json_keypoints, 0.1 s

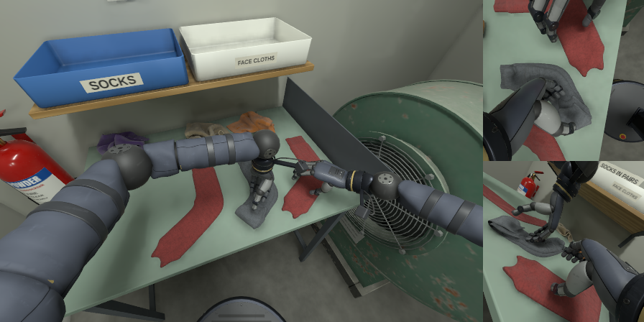R 504 -210 858, 26 39 -88, 50 73 47, 62, tips 15 8 124, 21 85 125, 4 85 125, -12 86 122, -28 88 109. L 444 -55 843, -54 28 -79, -70 36 61, 66, tips 15 -7 124, 21 -87 125, 5 -89 124, -12 -86 121, -28 -89 109. Base. Head 0 49. Camera 129 0 1401, 66 0 -75, 0 -100 0
{"right": {"points": [472.1, -255.9, 963.8, 483.2, -239.6, 838.5, 523.9, -179.5, 876.8], "thumb": [15.2, 8.0, 124.3], "index": [20.8, 85.1, 125.0], "middle": [4.1, 85.2, 125.2], "ring": [-12.2, 85.8, 121.9], "little": [-27.8, 87.8, 109.5]}, "left": {"points": [509.4, -89.0, 937.5, 414.0, -39.4, 869.0, 474.4, -70.4, 816.4], "thumb": [15.0, -7.4, 124.1], "index": [21.0, -87.2, 124.8], "middle": [4.5, -89.4, 124.3], "ring": [-12.2, -86.3, 121.3], "little": [-27.9, -88.7, 109.0]}, "base": [0.0, 0.0, 0.000], "head": [0.000, 0.849]}

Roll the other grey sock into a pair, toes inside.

{"right": {"points": [471.9, -255.9, 963.8, 483.1, -239.5, 838.6, 523.7, -179.6, 876.7], "thumb": [15.3, 7.3, 124.7], "ring": [-12.1, 86.4, 121.8], "little": [-27.7, 88.0, 109.4]}, "left": {"points": [496.9, -82.2, 945.1, 409.6, -37.2, 863.7, 476.3, -71.5, 819.6], "thumb": [15.1, -7.5, 124.2], "index": [21.0, -88.1, 124.9], "middle": [4.2, -89.6, 125.0], "ring": [-12.3, -86.9, 121.5], "little": [-27.8, -88.4, 109.0]}, "head": [0.002, 0.846]}
